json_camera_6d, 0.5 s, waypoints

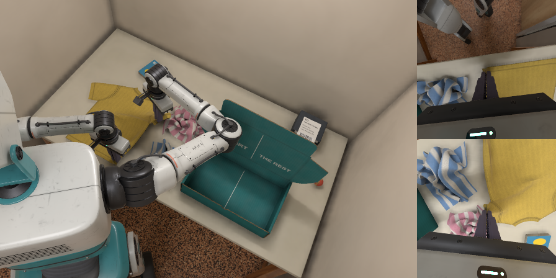R -195 -84 1276, -11 47 88, -60 -74 31, 3. L -348 71 1228, -10 47 88, -88 -45 13, 3. Base. Camera 1179, 11 -47 -88
{"right": {"position": [-0.195, -0.084, 1.276], "rotation": [-0.792, 0.492, -0.361, -0.600, -0.736, 0.314], "gripper": 0.003}, "left": {"position": [-0.348, 0.071, 1.228], "rotation": [-0.455, 0.763, -0.459, -0.884, -0.448, 0.132], "gripper": 0.003}, "base": [0.000, 0.000, 0.000]}

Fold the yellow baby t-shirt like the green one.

{"right": {"position": [-0.213, -0.100, 1.270], "rotation": [-0.713, 0.581, -0.392, -0.695, -0.656, 0.294], "gripper": 0.000}, "left": {"position": [-0.351, 0.068, 1.226], "rotation": [-0.455, 0.762, -0.461, -0.890, -0.412, 0.197], "gripper": 0.001}, "base": [0.000, 0.000, 0.000]}
